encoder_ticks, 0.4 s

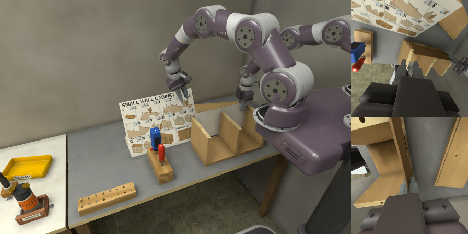R joints -14 63 34 48 0 35 -77, 524 -72 982, -1 0 -100, 100 1 -1, 7. L joints 20 46 30 59 21 53 -26, 530 287 1130, 0 -30 -95, 13 -95 30, 20. Torso joints 970. Base. Camera -323 649 1659, 77 -29 -57, -36 -93 -2
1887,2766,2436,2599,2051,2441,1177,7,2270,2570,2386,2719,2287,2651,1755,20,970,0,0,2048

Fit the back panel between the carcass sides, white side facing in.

1886,2826,2420,2562,2055,2436,1175,0,2271,2571,2385,2718,2287,2652,1755,20,970,0,0,2048
